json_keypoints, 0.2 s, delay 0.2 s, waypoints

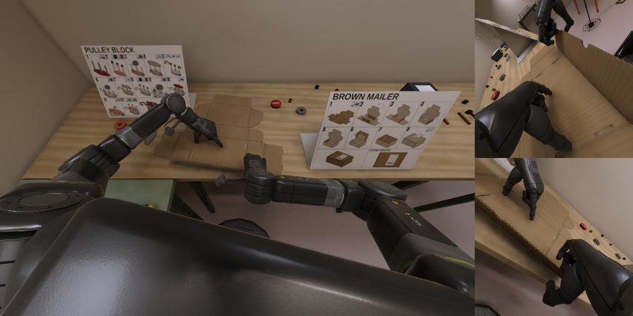R 320 36 38, 9 2 -100, 97 21 9, 29, tips 15 16 107, 16 77 107, 6 44 75, -10 40 66, -22 39 60. L 431 238 13, 1 -1 -100, -4 100 -1, 73, tips 15 13 122, 16 -105 124, 6 -44 74, -10 -40 66, -21 -39 59. Base. Head 14 59. Camera 56 16 595, 49 12 -86, 24 -97 0
{"right": {"points": [308.5, 34.1, 157.4, 295.5, 31.3, 35.7, 343.7, 41.7, 40.3], "thumb": [15.5, 16.2, 106.8], "index": [16.1, 77.4, 107.1], "middle": [6.0, 43.8, 74.5], "ring": [-9.8, 39.9, 66.4], "little": [-21.7, 39.0, 60.0]}, "left": {"points": [429.4, 238.8, 132.6, 428.6, 284.3, 12.2, 432.7, 191.6, 12.9], "thumb": [15.4, 13.5, 122.3], "index": [15.7, -104.7, 123.9], "middle": [6.0, -43.9, 74.1], "ring": [-9.5, -40.2, 65.9], "little": [-21.2, -39.2, 59.5]}, "base": [0.0, 0.0, 0.000], "head": [0.238, 1.038]}

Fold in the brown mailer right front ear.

{"right": {"points": [368.1, 47.2, 178.5, 357.0, 38.3, 56.9, 395.3, 67.8, 60.9], "thumb": [15.8, 16.8, 106.2], "index": [16.1, 77.6, 107.1], "middle": [6.0, 43.8, 74.6], "ring": [-9.9, 40.0, 66.7], "little": [-21.2, 39.0, 60.4]}, "left": {"points": [427.7, 238.8, 121.3, 426.0, 278.0, 1.4, 429.0, 200.2, 1.2], "thumb": [13.6, 7.3, 123.4], "index": [18.7, -92.0, 127.4], "middle": [6.0, -43.9, 74.2], "ring": [-9.6, -40.6, 65.0], "little": [-21.0, -39.2, 59.6]}, "base": [0.0, -0.1, -0.001], "head": [0.247, 1.020]}
